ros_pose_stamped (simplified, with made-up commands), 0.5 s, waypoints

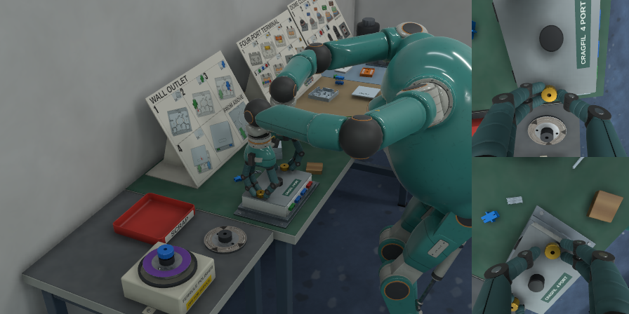R 425 213 69, 1 0 -100, -95 -31 -1, 30, tips 0 -24 146, 12 23 147, -12 23 146. L 466 358 69, 0 0 -100, -88 47 0, 17, tips 0 18 145, 12 -16 147, -12 -16 146. Base. Camera 231 1688 955, 19 -85 -50, -98 -19 -5
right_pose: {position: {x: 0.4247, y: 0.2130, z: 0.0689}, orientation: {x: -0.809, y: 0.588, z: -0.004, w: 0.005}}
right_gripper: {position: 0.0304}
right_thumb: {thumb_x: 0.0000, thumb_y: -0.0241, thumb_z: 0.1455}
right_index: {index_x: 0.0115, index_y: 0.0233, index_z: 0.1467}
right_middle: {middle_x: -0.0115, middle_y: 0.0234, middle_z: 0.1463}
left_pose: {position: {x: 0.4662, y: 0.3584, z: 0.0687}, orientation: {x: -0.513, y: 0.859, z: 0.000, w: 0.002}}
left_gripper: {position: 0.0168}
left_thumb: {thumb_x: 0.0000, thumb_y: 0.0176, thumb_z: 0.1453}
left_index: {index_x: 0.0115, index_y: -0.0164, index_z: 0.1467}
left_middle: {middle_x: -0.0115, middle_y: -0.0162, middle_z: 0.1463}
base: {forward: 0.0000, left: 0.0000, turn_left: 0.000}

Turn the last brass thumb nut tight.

right_pose: {position: {x: 0.4246, y: 0.2128, z: 0.0689}, orientation: {x: -0.809, y: 0.588, z: -0.004, w: 0.005}}
right_gripper: {position: 0.0211}
right_thumb: {thumb_x: 0.0000, thumb_y: -0.0191, thumb_z: 0.1455}
right_index: {index_x: 0.0115, index_y: 0.0183, index_z: 0.1467}
right_middle: {middle_x: -0.0115, middle_y: 0.0194, middle_z: 0.1463}
left_pose: {position: {x: 0.4662, y: 0.3584, z: 0.0707}, orientation: {x: -0.513, y: 0.858, z: -0.001, w: 0.002}}
left_gripper: {position: 0.0032}
left_thumb: {thumb_x: 0.0000, thumb_y: 0.0186, thumb_z: 0.1453}
left_index: {index_x: 0.0115, index_y: -0.0154, index_z: 0.1467}
left_middle: {middle_x: -0.0115, middle_y: -0.0152, middle_z: 0.1463}
